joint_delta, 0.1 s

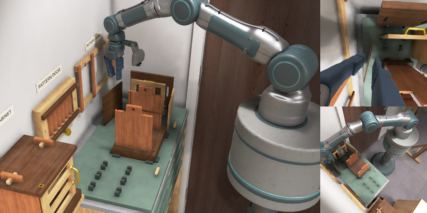R joints -2 69 48 -1 63 -97, 774 23 229, -2 -2 -100, -99 -17 2, 23. Torso joints 433. Base. Camera -259 1067 967, 51 -68 -52, -78 -62 5

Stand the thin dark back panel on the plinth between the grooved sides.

R504519486509484462500 B500500500
